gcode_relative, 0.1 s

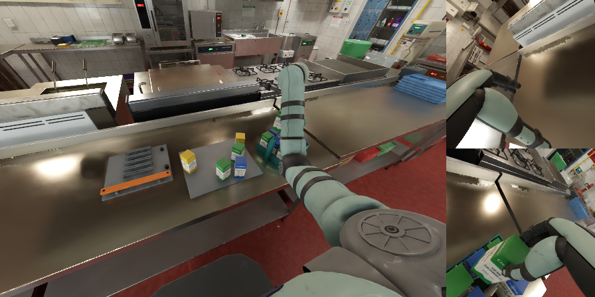R 541 -508 223, 0 0 -100, 46 -89 0, 39, tips 13 19 106, 19 70 107, 3 70 108. L 420 503 335, 0 0 -100, -77 -64 0, 81, tips 13 10 103, 18 -89 104, 3 -90 105. Base. Head -22 41. Camera 109 -31 568, 65 -28 -71, -37 -93 3

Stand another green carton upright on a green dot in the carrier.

T1 G91 G1 X-3.4 Y-12.4 Z-0.6 A0.2 B0.0 C-2.4 S24.1
